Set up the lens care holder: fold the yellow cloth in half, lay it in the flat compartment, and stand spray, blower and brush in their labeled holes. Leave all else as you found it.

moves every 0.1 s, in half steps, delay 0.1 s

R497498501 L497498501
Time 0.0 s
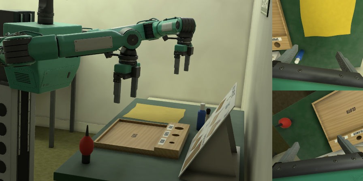C513 R494595644500600500547500588110e404554621 L557590772500600501548499588110e523549858

B502505502
B507517506
B512532510
B514540513
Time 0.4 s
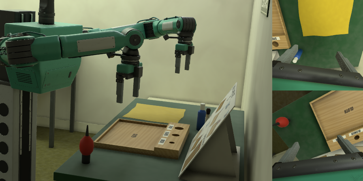C513 R500595649501600501546499589110e412554627 L562590778501600501546498589110e527549865

B514538513
B510526509
hold
hold
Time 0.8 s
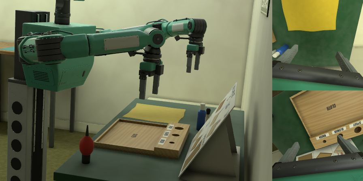C513 R516595663500600499543501590110e425554635 L574591794499600500544500590110e534548877

hold
hold
hold
hold
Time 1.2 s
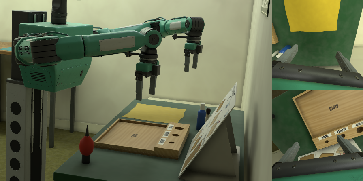C513 R514595661500600500544500590110e425554635 L572590792500600501544499590110e534549876

hold
hold
hold
hold
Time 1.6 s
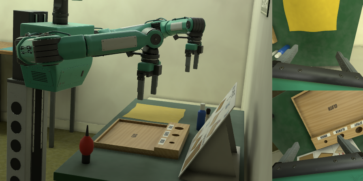C513 R514595661500600500544500590110e425554635 L572590792500600501544499590110e534548877

R500502516500504500460 L495504504500504500460
R503508534500512500460 L490512510500512500460
R505516559500520500460 L482520515500520500460
R507524580500528500461 L475528520500528500461
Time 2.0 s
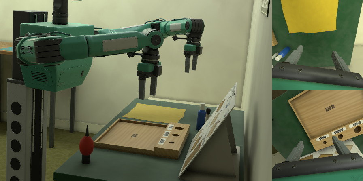C513 R515597668500600500551500586065e427555636 L570593794500600501551499586065e533550879

R508528593500534500500 L471534522500532500500
R510528598500534500500 L472536525498534499500
R510528598500534500500e553500528 L472536525500536500500
R509530600500536500500 L470536524500536500500
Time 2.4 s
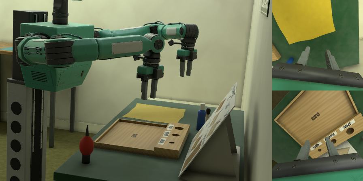C513 R517604688500600500571500571044e437556641 L564601799500600501571499570044e531555886

R510530598500536500500 L471534522500534500500
R510530598500534500500 L470536524500534500500
R510528598501534498500 L470536524500536500500e487512522
R508528597501536498500 L468534523500536500500
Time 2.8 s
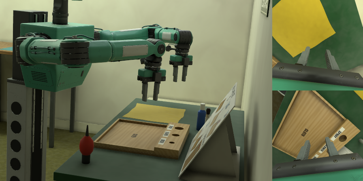C513 R520611710500600499587500550044e449557649 L558609804500600500587500549044e528558892

R506530596501536498500 L469532521500534500500
R508530597500536500500e558506552 L471534522500534500500
R510530598500534500500 L471536522500534500500
R510528598501534498500 L470536524500534500500
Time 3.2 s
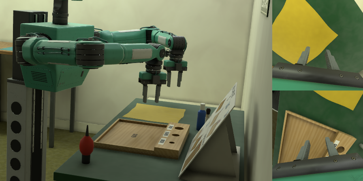C513 R522617731500600499597500525044e462558660 L552617809500600500597500525044e524561898

R509530596501536498500 L470536524500534500500
R509528596500536500500 L469534521500536500500
R508528597500534500500 L469536521500536500500
R508528597501534498500 L469536521500534500500
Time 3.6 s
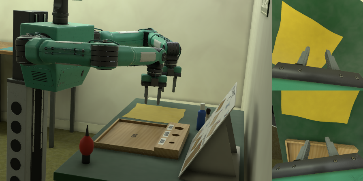C513 R525624752499600499600501499044e474562675 L546625814500600500600500498044e520565904

R508528593501534498500 L471534522500532500500
R506526585501532498500 L472530521500530500500
R505518563501524498500 L480522514500524500500
R502512540501514498500 L486514508500516500500
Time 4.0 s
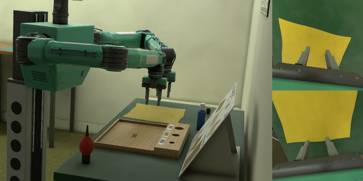C513 R527630770500600500597500476044e481565690 L541632819500600500597500476044e516567908

R499504518500508500500 L492504502
hold
R498498499
hold
hold
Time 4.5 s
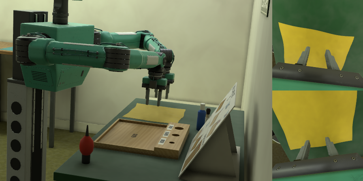C513 R527631773500600500596500473044e482566692 L540633819500600500596500473044e516568909

hold
R497496498
R495496497 L496496500
hold
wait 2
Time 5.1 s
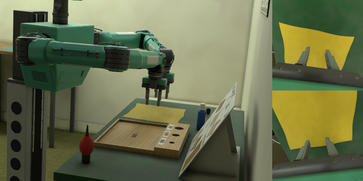C513 R527630772500600500596500473044e482566692 L540633819500600500596500473044e516568909

R498508499 L498506496
R498528499501498498500 L498522496
R498546499 L498540496
R500556500 L497554494501500498500
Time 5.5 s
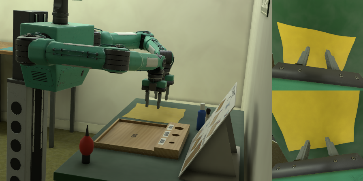C513 R527636772500600500596500474044e482569692 L540638819500600500596500473044e516569908

R498552499 L499552495
R498536499 L498536499
R497520498 L497520501
R496510500 L496510500
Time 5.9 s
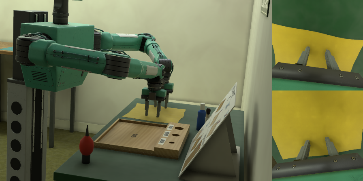C513 R527645772500600500596500474044e482574692 L540646818500600500596500473044e517572907

R497504501 L497506498
R498504499 L498504499
R498504499 L498504499
R498506499
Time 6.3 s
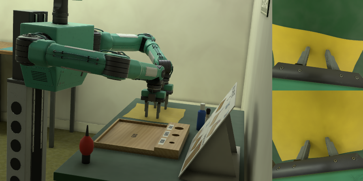C513 R527646773500600500596500474044e482574693 L540647818500600500596500473044e518572906

hold
R498504499
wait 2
R498504499500500500490 L497502498500500500490
R498502496
R498504496500500500490 L498502496500500500490
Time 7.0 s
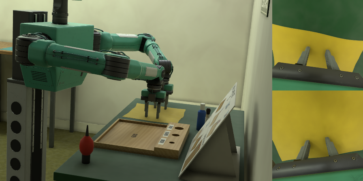C513 R527646773500600500597500474035e482574693 L540647818500600500596500473035e518572906

R498504496500500500490 L498502496500500500490
R496502495500500500490 L498502496500500500490
R496504495500500500490 L496502495500500500490
R496504495500500500490 L496502495498500499490
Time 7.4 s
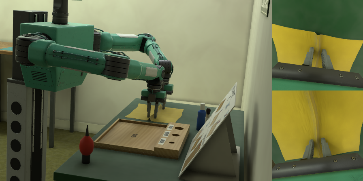C513 R527646772500600500597500474016e482574692 L540647818500600500596500473016e518572906

R496504495500500500493 L496502495498500499493
R496504495500500500494 L497504498500500500493
R497504494 L498504496
hold
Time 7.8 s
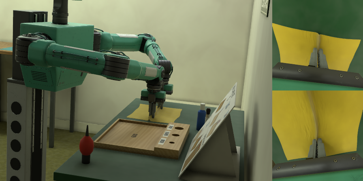C513 R527646772501600501597500474003e482574691 L539647817500600500596500473004e518572906

hold
R498492496 L498492496
R498478496 L497476498
R498450499 L497450498500500500495
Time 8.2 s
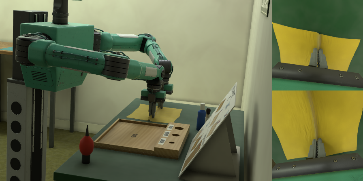C513 R527645771500600501597500474002e482574691 L539646817500600500596500473003e518572906

R497426498 L494426499
R493412492 L492412493
R489408482 L489408482
R482416464 L480416463
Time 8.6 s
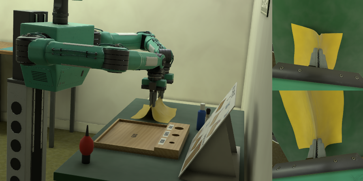C513 R526627770501600500597499474002e480564688 L538628815500600500596500474002e518568906

R473426447 L472426444e535468456
R467438430 L465436429
R461444420499500502500 L460442421
R458448418 L458448418
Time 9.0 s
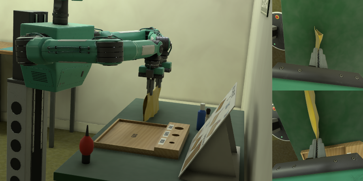C513 R520613756500600500597500474002e473556675 L532614801500600501596500474002e527561894

R458452418 L456452417
R457462415 L455462414
R457472410 L455472411e539474405
R455484407 L454484408e534476397
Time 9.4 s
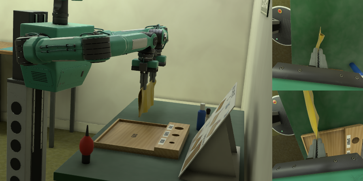C513 R512605740500600500597500474002e464553663 L524606786500600501596500474002e534557880

R453494406499498502500 L453494406498498499500e529482394
R453500406 L451500405e523488389
R453500406 L451500405
R453500406 L453500406
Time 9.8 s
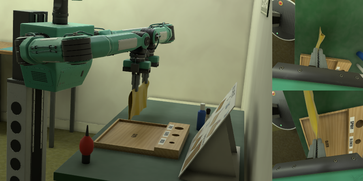C513 R501604717500600500597500475002e443554645 L513605762501600500597499475002e541552851

R453502406e412506449 L452502407
R453502406 L450502406
R453500406 L452502407500498500500e492496391
R453502406 L452502407e485494394
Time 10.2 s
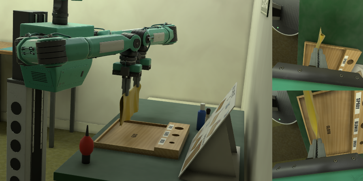C513 R491605696500600500597500475002e423556634 L503606742501600501597500475002e541550827

R454502408 L454502408e479494397
R459502419499498502500 L458502418
R466500432 L466500432
R476500454 L476500454
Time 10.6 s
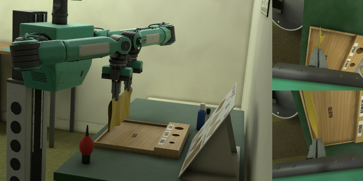C513 R482606678499600500597501476002e405559629 L494607723501600501597500475002e536550806

R486498473 L486500473
R493498489 L494500490
hold
L498498503
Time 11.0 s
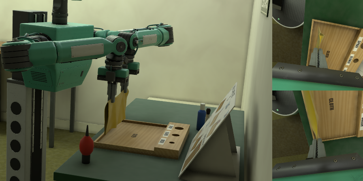C513 R481606673499600500597501476002e401560628 L492607719501600500597499475002e534550802

hold
hold
hold
R501498505 L501498505
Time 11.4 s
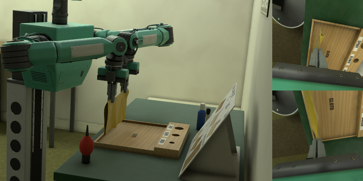C513 R480606673499600500597501476002e401560628 L492607719501600500597499475002e534550802

R502498508
L501498505
hold
hold
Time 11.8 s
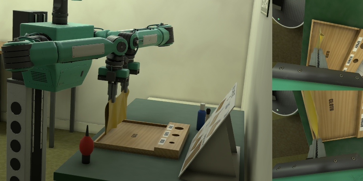C513 R481606674499600500597501476002e401560628 L492607720501600500597499475002e534550803

hold
hold
hold
hold
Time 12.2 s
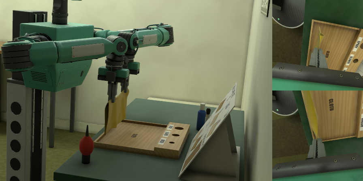C513 R481606674499600500597501476002e401560628 L492607720501600500597499475002e534550803

R501508503 L502510501499500502500
R506522501501500503500 L506526501500498504500
R513542501502500508500 L513544501501498510500
R519554499503500511500 L520554498502500513500e509544505
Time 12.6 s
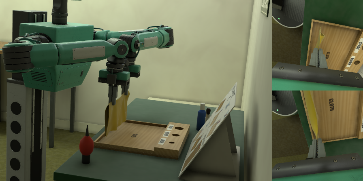C513 R482611674497600501597504476002e404562629 L493612720497600501597503476002e535555803

R527556497504500514500 L531556495503500515500e507546504
R536548493505500515500 L536550493503500518500e506544506
R542544492504500516500e561512515 L542544492503500518500e506550506
R544540491503500518500 L546540492503500518500e503550502
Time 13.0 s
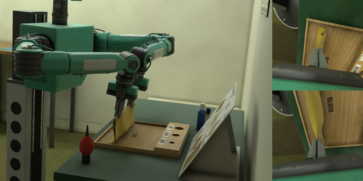C513 R490622672485599504596516476002e414565631 L501624718484599504596516476002e537564805

R544538491503500518500 L546540492503500518500e501540498
R543538493504500516500 L543540493504498516500e498540496
R542534492504500514500 L543534490504500514500e495540493
R542530492502500513500 L542528492502500513500e494530490
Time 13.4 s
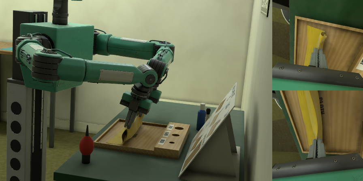C513 R500631670472596508593529477002e428568635 L511632715472596507593529477002e537573804

R539532493502500513500 L541530494502500513500
R541528494501500510500 L542528492503500511500
R539526493501500510500 L539528493503500511500
R537526492501500510500 L536526493501500510500
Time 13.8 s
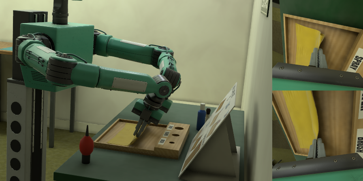C513 R509637667464593509590538477002e439572641 L520639713463592509590538478002e535579801

R529520494502500508500 L530520496500500507500
R520512498501498505516 L520512498501500505516
R509504501 L510504499
R503500502 L504500500
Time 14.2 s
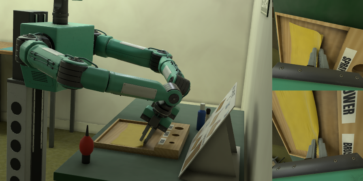C513 R514641666459591510588542479018e445575645 L525643712458590510588543478017e533581799

hold
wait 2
R499496502
hold
hold
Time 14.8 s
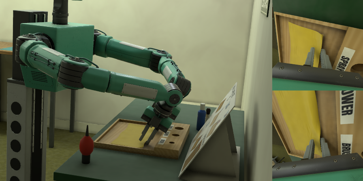C513 R514641666459591510588542479018e446575645 L526643712459590510588543478018e533582798

hold
R503488502 L503486502
R509472501 L509472501
R511450497 L513452501500498500500e500474493
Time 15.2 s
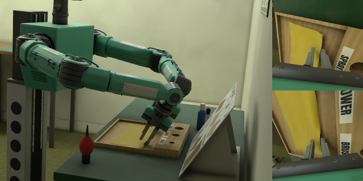C513 R515639666459591510588542479018e446574646 L526641711459590510588543478018e533581798

R507436492500496496540 L518440501501496498538e500462496
R491436483503488490540 L523440509503488495500
R473448475505482487540 L525452517507482492500
R462462471505476484527 L530466520509474489500
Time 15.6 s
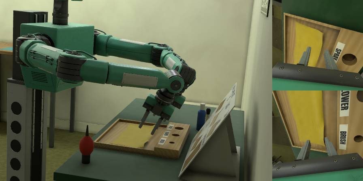C513 R514626662464593509592537486060e441568642 L532629713461592509591540487056e535573799

R456472465504470481500 L535478523510470487500
R452474463502468480500 L536484526510468487500
R452474463501470482500 L536482526509468489500
R452474463501470482500e428486472 L533476524509468489500
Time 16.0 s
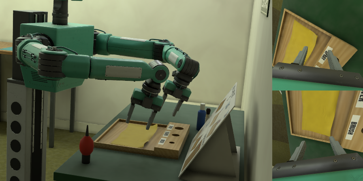C513 R505621655475597504597525506068e429566636 L539625716467594508594532508056e536569803

R453472461501468482500 L532474521509468489500
R453472461500468484500 L533472519509468489500
R455472462498468483500 L531472518507468488500
R458470461498468483500 L530470520507466488500e502470513
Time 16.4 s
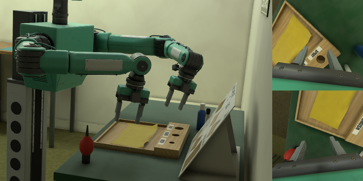C513 R495616646487599500595512529068e412563630 L546620720473596507592523533056e538564807

R458468461496468484500 L530468520506466490500
R455470462495468485500 L530468520504466489500
R456470460493468484500 L531470518504466489500
R456470460493468484500 L531472518504468489500
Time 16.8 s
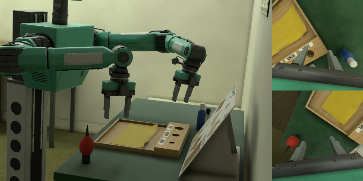C513 R485609636502600495584501554068e391563627 L554613724481598504580513559056e539557812

R455472462492468486500 L531474518504468489500
R452482463492468486500 L535484520503466490500
R450492462490468485500 L536496521502466489500
R449502464489468487500 L538506522502466489500
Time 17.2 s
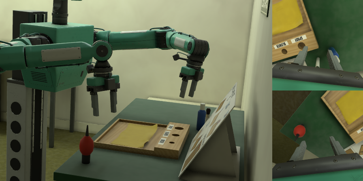C513 R475606627515598490569496573068e374565628 L561610728488599503563505577056e539554816

R448508465487470486500 L538510522502466489500e502496508
R451510465486470487500 L538512522501466491500e501496510
R454510468488472489500 L538512522499466490500
R465508477491480492500 L539514520499466490500
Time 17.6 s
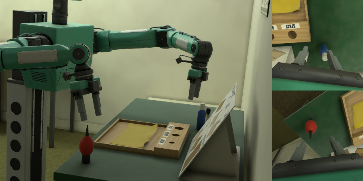C513 R464608619527595486550498587068e357567632 L570612732495600501542501591056e540553819

R478502487494488494500 L536512518499470490500
R490500494497494498500 L526510515499478495500
R496498500498498499500 L516506512499486497500
L508502507499492497500
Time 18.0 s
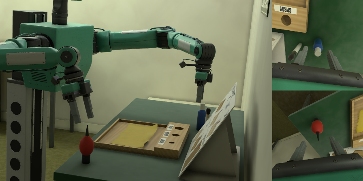C513 R461609617531594485545500589068e352568634 L576615734499600500526500597056e540554821

hold
L496496502
hold
hold
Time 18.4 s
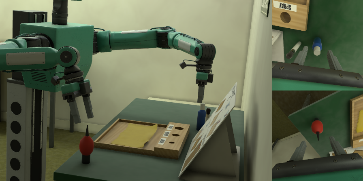C513 R461609617531594485545499589068e352568634 L576615735500600500524500597056e540554821

hold
L502514501
L506534501
L511560502
L515576502e501540482
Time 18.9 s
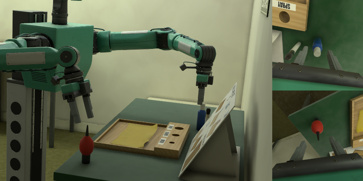C513 R461609617531594485545499589068e352568634 L577620734500600500524500597056e541559820

L513574501e499538481
L506558501e498530487
L502534501
L501518503
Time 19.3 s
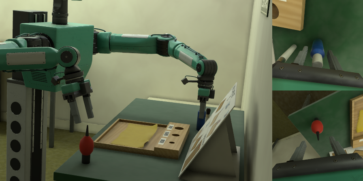C513 R462609617531594485545499589068e352568634 L580635734500600500524500597056e541565818

hold
hold
L498498503500502500476
hold
